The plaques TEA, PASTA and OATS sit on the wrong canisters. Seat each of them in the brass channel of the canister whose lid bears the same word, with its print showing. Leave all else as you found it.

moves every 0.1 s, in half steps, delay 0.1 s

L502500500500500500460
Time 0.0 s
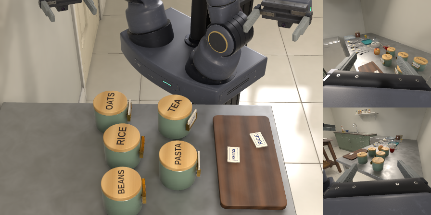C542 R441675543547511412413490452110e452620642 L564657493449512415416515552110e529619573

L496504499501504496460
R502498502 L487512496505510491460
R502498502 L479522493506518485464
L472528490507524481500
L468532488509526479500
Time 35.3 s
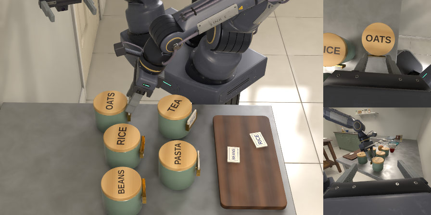C542 R441675543547511412413490452110e452620642 L480708488459591500500500600049e573628515

L500506502
L500514502
L502516502
L502510502500500500515
L500504502e503506492
hold
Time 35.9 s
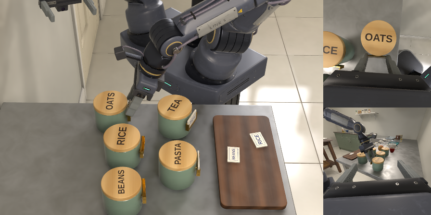C542 R441675542547511412413490452110e452620642 L480711488459591500501500600049e573630514

hold
L502496502
L504478501
L508454501
L521428505498498498500
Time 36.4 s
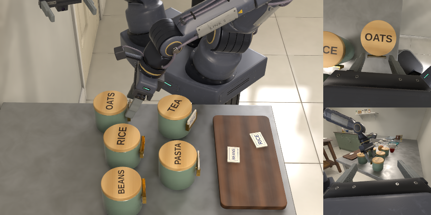C542 R441675542547511412413490452110e452620642 L481708488459591500501500600064e574628516

L532416514494498497500
L540424527489496493500
L541442537486494490500
L542452539484492490500e454466658
L537456535485494492500e471488627
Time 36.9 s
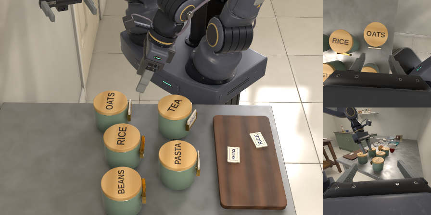C542 R441675543547511412413490452110e452620642 L490690493464593491497509600064e566616553

L530466526489496493500
L518482514
hold
hold
hold
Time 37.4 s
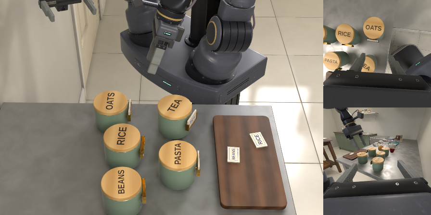C542 R441675543547511412413490452110e452620642 L494685498468593484495515599064e565616564

hold
hold
hold
hold
hold
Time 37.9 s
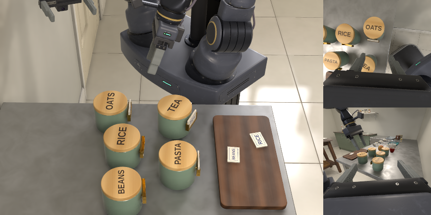C542 R441675543547511412413490452110e452620642 L494685498468593484495515599064e565616564

hold
hold
hold
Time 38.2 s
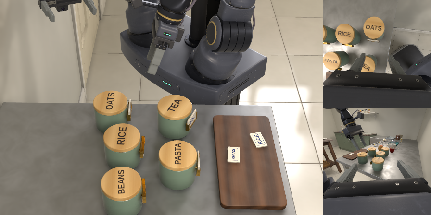C542 R441675543547511412413490452110e452620642 L494685498468593484495515599064e565616564

hold
hold
hold
hold
hold
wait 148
done
